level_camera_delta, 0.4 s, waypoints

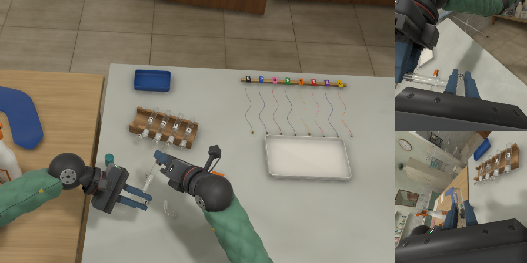R -14 1064 737, -59 37 72, 67 71 19, 17. L -53 1122 637, 88 47 -9, -39 60 -70, 16. Camera 1254, 6 79 61, 100 -7 0

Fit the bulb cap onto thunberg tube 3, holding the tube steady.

R500500500500500500483 L502497503500500500484
